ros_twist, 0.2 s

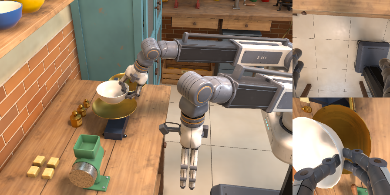R 734 91 215, 44 -8 -89, -88 16 -45, 0, tips 0 -7 144, 12 7 146, -12 8 146. L 462 520 284, 0 0 -100, 0 -100 0, 126, tips 0 75 145, 12 -74 147, -12 -74 147. Camera 479 1120 896, 14 -82 -55, -99 -15 -1

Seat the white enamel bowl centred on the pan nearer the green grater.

right_twist: {linear: {x: 0.000, y: 0.000, z: 0.000}, angular: {x: 0.00, y: 0.00, z: 0.00}}
right_gripper: {position: 0.000}
right_thumb: {thumb_x: 0.000, thumb_y: 0.000, thumb_z: 0.000}
right_index: {index_x: 0.000, index_y: 0.000, index_z: 0.000}
right_middle: {middle_x: 0.000, middle_y: 0.000, middle_z: 0.000}
left_twist: {linear: {x: 0.000, y: 0.000, z: 0.000}, angular: {x: 0.00, y: 0.00, z: 0.00}}
left_gripper: {position: 0.126}
left_thumb: {thumb_x: 0.000, thumb_y: 0.000, thumb_z: 0.000}
left_index: {index_x: 0.000, index_y: 0.000, index_z: 0.000}
left_middle: {middle_x: 0.000, middle_y: 0.000, middle_z: 0.000}
